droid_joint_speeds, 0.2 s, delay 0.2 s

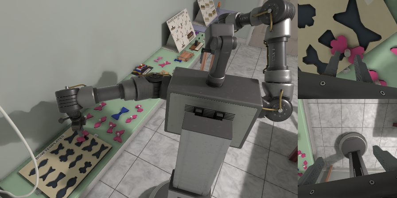R joints 149 -8 -132 98 -28 50 -157, 456 11 1310, 0 0 -100, 0 -100 0, 110. L joints 82 130 -119 98 -54 1 -12, -13 701 965, 0 0 -100, 93 36 0, 32. Torso joints 882. Base. Camera -660 65 1953, 72 22 -66, 29 -96 0

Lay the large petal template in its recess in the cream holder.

[0.00, 0.00, 0.00, 0.00, 0.00, 0.00, 0.00, 0.00, 0.06, -0.03, -0.11, -0.05, 0.06, -0.02, -0.01, 0.71, 0.000, 0.000, 0.000, 0.00]
